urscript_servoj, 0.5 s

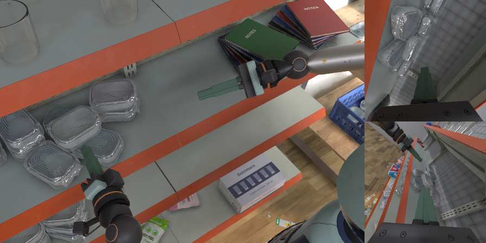R joints 137 33 -119 106 -8 11 -87, 474 59 1227, 37 89 -28, 77 -13 62, 0. L joints -20 83 42 131 44 -44 -5, 500 357 1189, 99 -7 -12, 14 56 82, 0. Torso joints 313. Camera 19 411 1847, 52 -34 -78, -54 -84 0
servoj([2.3963, 0.5773, -2.0839, 1.8446, -0.1440, 0.1879, -1.5112]) # right
rq_move(255) # right
servoj([-0.3526, 1.4472, 0.7324, 2.2888, 0.7747, -0.7684, -0.0812]) # left
rq_move(255) # left
set_torso([0.313])

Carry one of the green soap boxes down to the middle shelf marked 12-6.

servoj([2.1609, 0.5114, -1.9598, 1.9176, -0.0591, -0.3136, -1.5225]) # right
servoj([-0.3990, 1.3328, 0.5523, 2.0623, 0.5338, -0.1413, -0.2585]) # left
rq_move(253) # left
